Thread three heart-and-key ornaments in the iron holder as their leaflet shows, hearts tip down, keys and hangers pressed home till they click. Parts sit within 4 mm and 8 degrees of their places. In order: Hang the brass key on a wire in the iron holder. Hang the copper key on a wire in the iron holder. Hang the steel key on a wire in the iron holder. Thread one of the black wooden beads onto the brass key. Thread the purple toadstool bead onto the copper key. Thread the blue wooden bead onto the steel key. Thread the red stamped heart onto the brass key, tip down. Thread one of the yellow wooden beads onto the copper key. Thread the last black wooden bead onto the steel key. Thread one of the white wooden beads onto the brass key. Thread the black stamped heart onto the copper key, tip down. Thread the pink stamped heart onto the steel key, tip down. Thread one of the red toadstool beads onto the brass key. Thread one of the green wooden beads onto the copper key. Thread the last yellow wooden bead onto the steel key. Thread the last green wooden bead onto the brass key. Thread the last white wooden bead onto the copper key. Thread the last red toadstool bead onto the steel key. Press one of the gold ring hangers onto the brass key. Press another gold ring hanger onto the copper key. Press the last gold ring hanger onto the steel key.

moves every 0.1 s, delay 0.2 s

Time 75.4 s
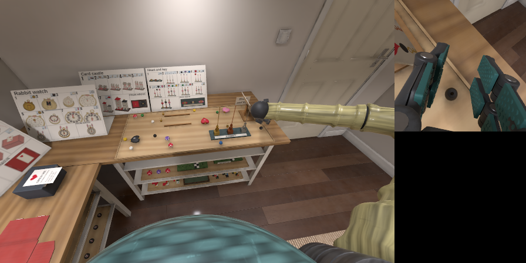C545 R600638415550567555574500432038e660564310 E493545

R500524499e498507504
R499527500
R499522499
R500514499
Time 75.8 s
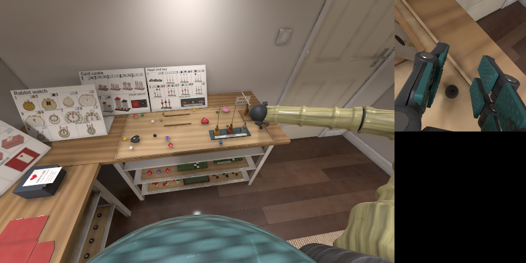C545 R600643415550567555574500432038e659566312 E493545

R500507499
hold
hold
hold
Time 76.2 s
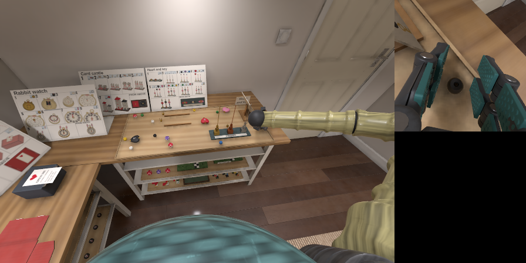C545 R600650415551567555574500432038e658568313 E493545

hold
hold
R500500500
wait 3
R500501500499500500477
hold
R499500500500500500500
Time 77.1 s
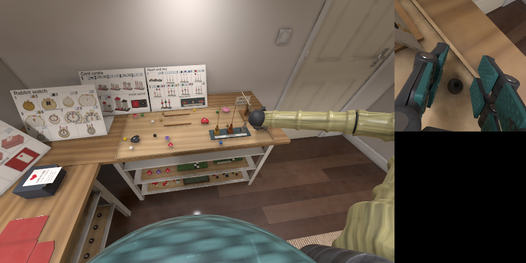C545 R600650415550567555574500432038e659568313 E493545

hold
R499497500
R500492500500500500493
R498481497500499500504
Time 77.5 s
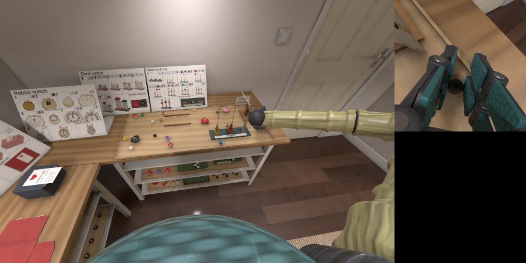C545 R600650415550567555574499432019e658568313 E493545

R496469493500498500500
R491461485499496501500
R484458475498494501500
R478458469499493501500
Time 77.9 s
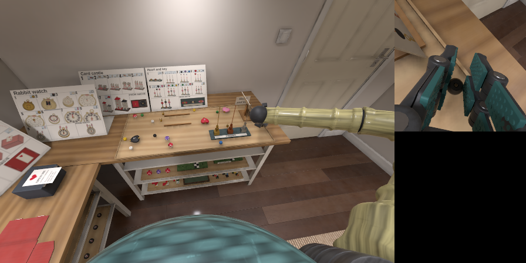C545 R599641413549567556575500434019e660565310 E493545

R473459468499494501500
R469460470499496500500
R464462474499497500500
R459464479e487482517
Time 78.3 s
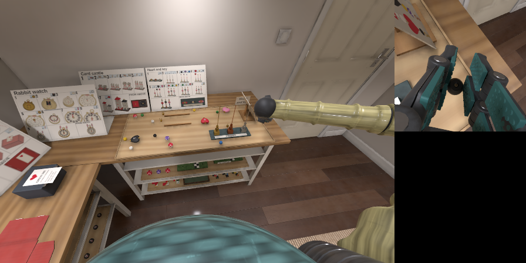C545 R591623401542569559581500442019e665561302 E493545

R455465484e478478528
R451469490500502499500
R446473495501503499500
R443478500501503499500
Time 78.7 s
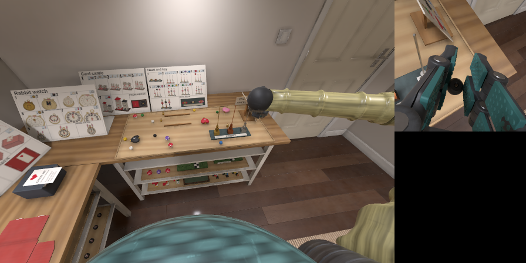C545 R574606391541569560583500444019e660553308 E493545

R442483504501503499500
R442487506501503499500e446478544
R441492508e445483541
R444496509500501500500e445475532
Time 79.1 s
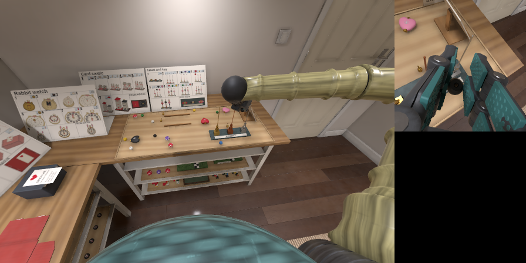C545 R550596390544567559580500440019e641541328 E493545

R450500509e446461520
R461501507e454457509
R475502505500499501500e469465501
R488503503e485477497
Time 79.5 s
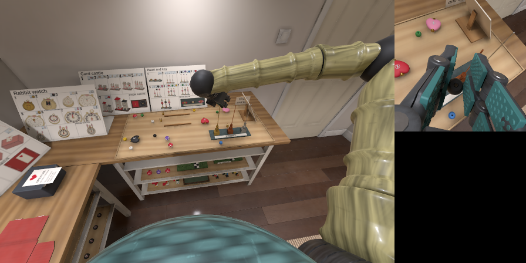C545 R525594394547566558579499438019e611524343 E493545

R497502502500499501500
hold
hold
R504502502
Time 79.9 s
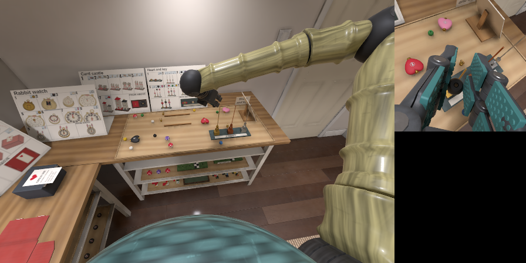C545 R520594396546567559579499439019e606519343 E493545

R509502506
R515502510499500499500
R518502512499500498500
R514504508499500498500
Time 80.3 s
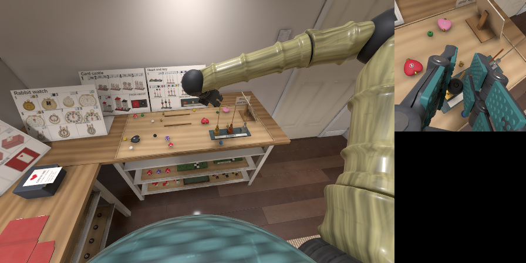C545 R522594397546567559579500439019e608520342 E493545

R507507504
R502508501500500499500
R500508500
R500507500
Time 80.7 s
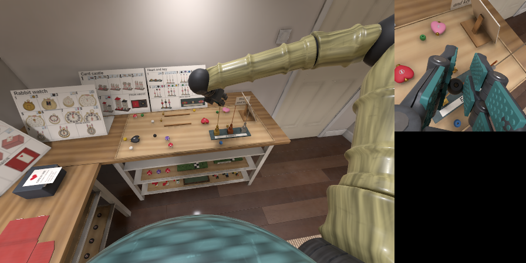C545 R527596401547567558579497439019e612521341 E493545

R500506500
R500504500
hold
hold
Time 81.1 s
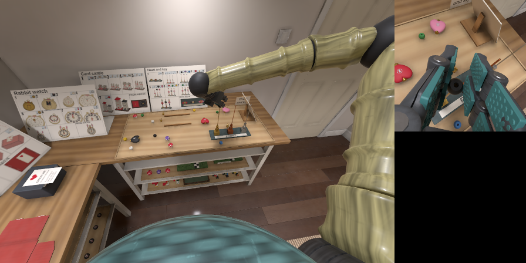C545 R528599401547567558579496439019e611522342 E493545

R500507499
R499515499
R499526500
R499535500
